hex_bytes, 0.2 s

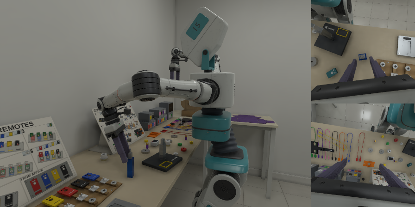R 152 34 1448, 0 100 0, -41 0 -91, 128. L -131 339 788, 34 94 -4, -13 0 -99, 51. Base. Camera 429, 0 12 99, 100 0 0

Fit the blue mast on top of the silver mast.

8008008008008008000008047F791D8008008009AE800800800
